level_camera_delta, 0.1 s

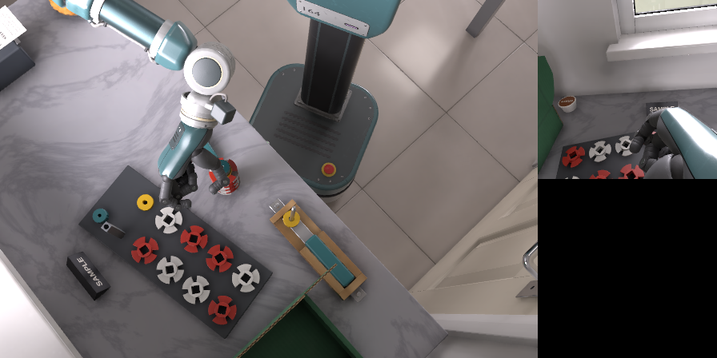R -115 824 178, 33 74 -59, -88 2 -47, 20, tips 17 23 106, 17 71 108, 6 43 74, -10 40 65, -22 39 59. Camera 981, -1 97 25, 100 1 0

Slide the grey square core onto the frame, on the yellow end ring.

R449516502499491500501t500500500i500500500m500500500r500500500l501500500
